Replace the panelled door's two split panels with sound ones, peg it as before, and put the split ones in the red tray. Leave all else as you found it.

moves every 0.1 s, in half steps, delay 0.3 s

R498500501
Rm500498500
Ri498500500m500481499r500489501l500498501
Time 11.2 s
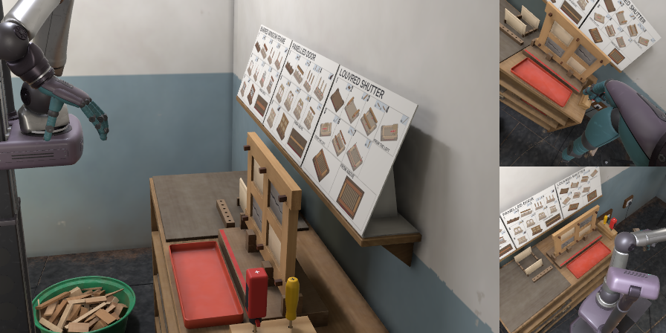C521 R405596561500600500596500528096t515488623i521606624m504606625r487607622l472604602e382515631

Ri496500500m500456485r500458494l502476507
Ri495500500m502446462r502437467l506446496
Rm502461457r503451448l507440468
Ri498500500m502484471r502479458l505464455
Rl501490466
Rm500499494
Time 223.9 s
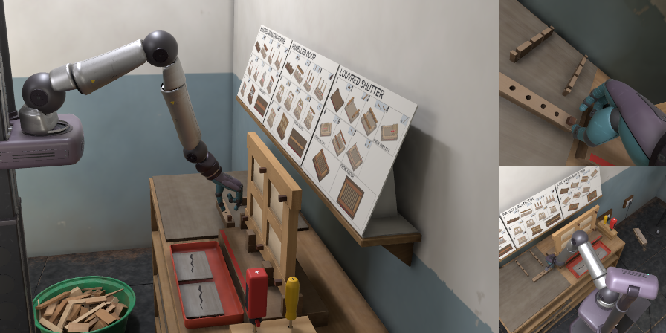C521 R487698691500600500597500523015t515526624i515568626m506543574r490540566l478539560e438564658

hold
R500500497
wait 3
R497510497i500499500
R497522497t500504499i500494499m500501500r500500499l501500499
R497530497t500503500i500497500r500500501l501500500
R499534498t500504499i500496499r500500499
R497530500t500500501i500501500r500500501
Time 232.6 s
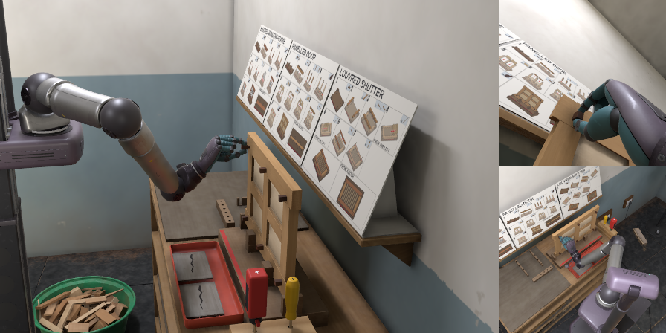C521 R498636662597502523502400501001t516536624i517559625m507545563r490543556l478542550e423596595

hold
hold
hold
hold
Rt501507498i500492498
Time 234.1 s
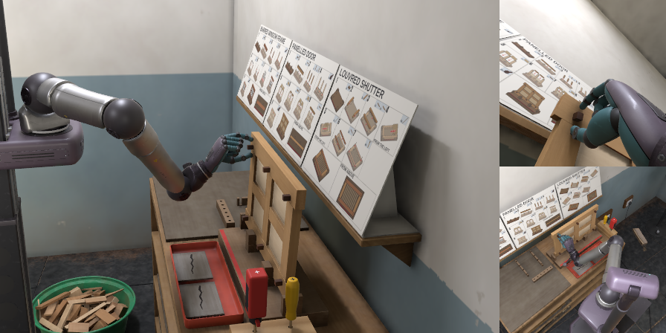C521 R501636662597502522502400501031t516515624i516577625m507544566r490542559l478540554e424597597

Rt500502500r500500502
Rt500504500r500500502l500500502
Rt500505500
Rt500505501r500499501l501500501
Rt500506501r500499501l501500501
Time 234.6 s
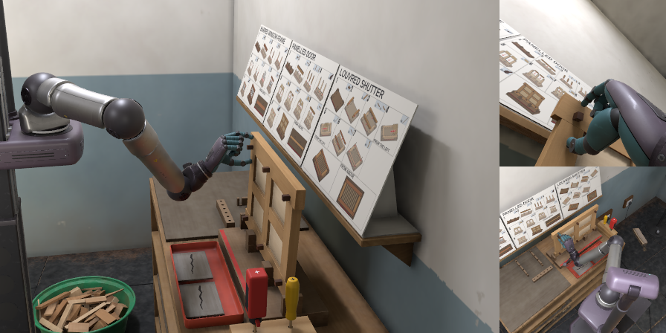C521 R501636662597502522502400501041t515506623i515579625m507543574r490541564l478539558e424597597

Rt500505501
Rt500504500
Rt500503500
hold
R494498500
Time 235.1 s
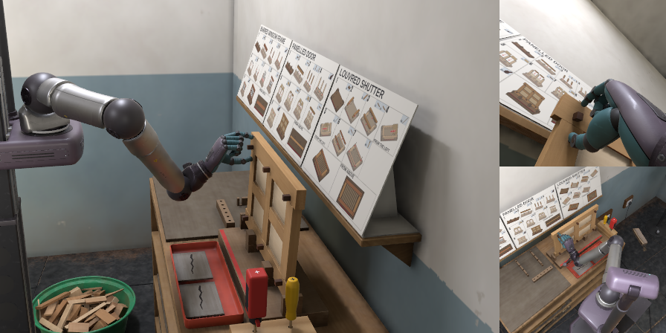C521 R501636662597502522502400501033t515513624i515579625m507543574r490540566l479539559e424597597

R480498498
R462498493
R436498486500500503500t500499500
R414496479498500510500
R396496476496500520500e451460452
R386494474495500525500
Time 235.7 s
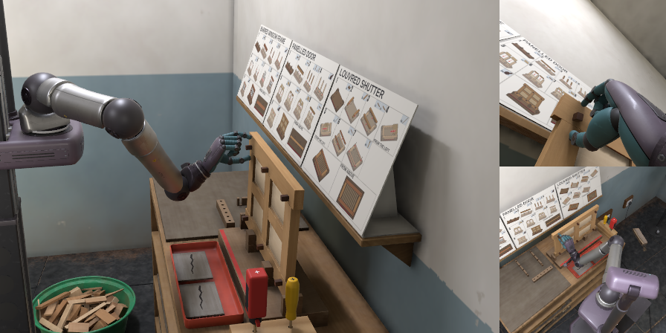C521 R497636661597502522502400501031t515515624i515579625m507543574r490540566l479539559e423596595

R386494476495500528500
R394494477494498526500
R414496482494498524500
R436496486496500517500
R462498493498500510500
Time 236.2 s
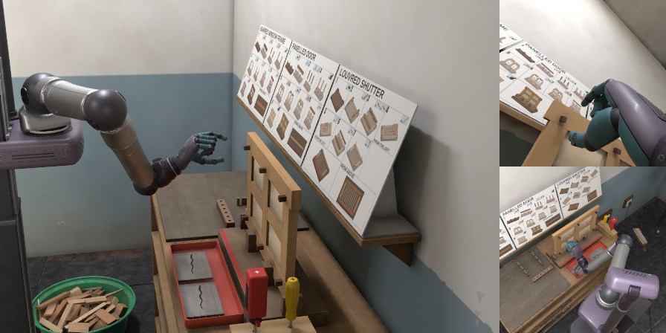C521 R474636656596519522519402504032t515514624i515579625m507543574r490540566l479539559e412586586

hold
hold
hold
hold
hold
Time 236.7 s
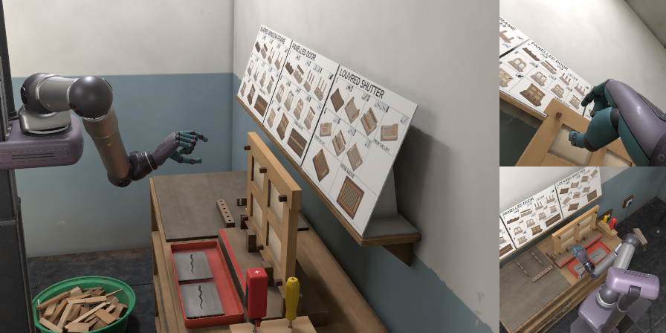C521 R466636654594527521526404506032t515514624i515579625m507543574r490540566l479539559e408580584

hold
hold
hold
hold
hold
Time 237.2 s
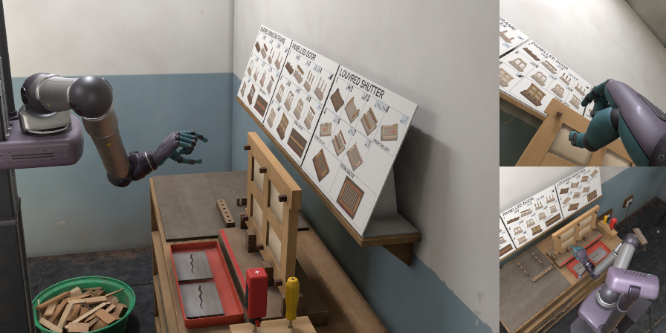C521 R466636654594527522526404506032t515514624i515579625m507543574r490540566l479539559e408580584

hold
hold
hold
hold
hold
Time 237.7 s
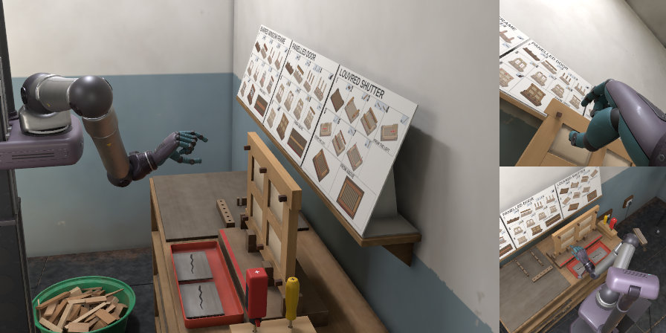C521 R466636654594527522526404506032t515514624i515579625m507543574r490540566l479539559e408580584

done
